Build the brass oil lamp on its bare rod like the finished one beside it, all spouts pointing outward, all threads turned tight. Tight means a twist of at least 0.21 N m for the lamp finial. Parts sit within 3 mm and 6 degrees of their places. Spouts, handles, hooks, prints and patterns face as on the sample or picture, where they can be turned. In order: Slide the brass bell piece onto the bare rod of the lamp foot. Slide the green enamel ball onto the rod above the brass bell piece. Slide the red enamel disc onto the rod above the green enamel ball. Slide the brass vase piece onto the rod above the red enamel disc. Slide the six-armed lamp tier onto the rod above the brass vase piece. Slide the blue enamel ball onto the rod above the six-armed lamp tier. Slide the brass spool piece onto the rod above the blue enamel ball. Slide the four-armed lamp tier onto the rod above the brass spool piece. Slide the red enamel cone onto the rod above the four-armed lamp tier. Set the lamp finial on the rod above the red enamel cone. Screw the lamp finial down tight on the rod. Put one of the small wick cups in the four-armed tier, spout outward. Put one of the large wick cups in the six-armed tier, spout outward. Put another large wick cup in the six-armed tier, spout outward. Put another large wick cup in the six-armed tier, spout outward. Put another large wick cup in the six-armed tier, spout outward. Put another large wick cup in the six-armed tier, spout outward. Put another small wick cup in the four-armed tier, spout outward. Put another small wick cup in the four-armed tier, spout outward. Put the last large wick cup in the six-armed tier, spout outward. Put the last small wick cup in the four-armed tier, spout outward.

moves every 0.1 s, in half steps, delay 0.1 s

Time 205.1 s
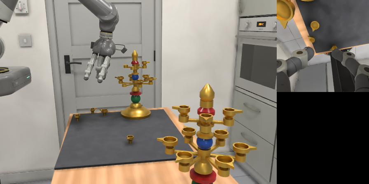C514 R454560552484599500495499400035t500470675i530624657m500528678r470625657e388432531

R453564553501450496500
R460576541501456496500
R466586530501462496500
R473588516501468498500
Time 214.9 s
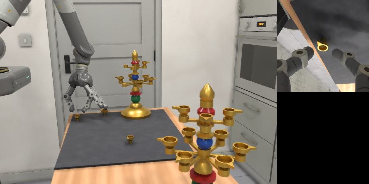C514 R427593541492592462598500481036t500469676i530625657m500529678r470625657e397440545

R500514494
R500528489t500505500m500496500
R498532487t500506500m500495500
R498526489t500506500m500495500
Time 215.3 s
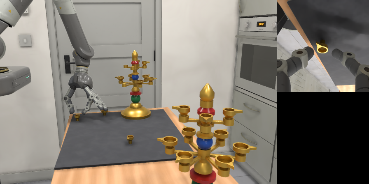C514 R427596540492592462598500481035t500470676i530625657m500528678r470625657e399442546

R498516493t500506500m500495500
Rt500506500m500495500
R500500500t500506500m500495500
Rt500502499m500496499
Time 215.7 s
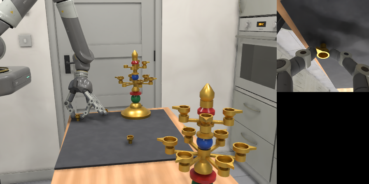C514 R427600539492592462598500481022t500477676i530625657m500523679r470625657e401444547

R500498500t500504498i500497503m500491497r500497502
R502486505500498500500t500507497i500492507m500487495r500493506
R502468513500496500500i500492507r500493506
R503444522500492500500t500509497i500491507m500487495r500492506
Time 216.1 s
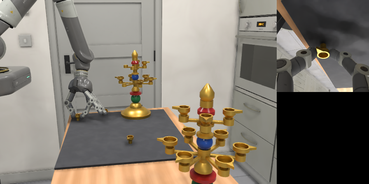C514 R427598539493592462598500482020t500478676i530620661m500521678r470620661e399442546

R504426529500486500500i500491507r500492506
R508414535500480500500i500493505m500487496r500492506
R510410538500474500500i500494504r500492505
R512408536500468500500i500497502r500492505
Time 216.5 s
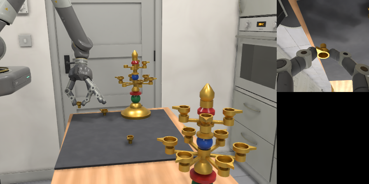C514 R429584545497592462600500492020t500478676i530611668m500521678r470612667e390435542

R517410536497462501500i500497502
R527414531497456501500i500496502r500494503
R538420529499450502500
R553428524500452500500r500495502
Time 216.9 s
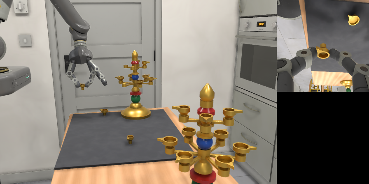C514 R433564553508592462598500521020t500478676i530606671m500521678r470604672e376428534

R567434520498458499500i500496502r500495502
R576440519498464499500i500495502r500495502
R579444516500470500500
R583446513500476500500i500495502
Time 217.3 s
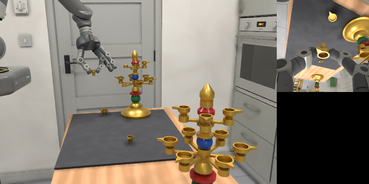C514 R449547559521592467584500554020t500478676i530600674m500521678r470596675e373426530

R583450511500478500500i500495502
R586452510500480500500
R588456504499484497500
R587470500499488497500
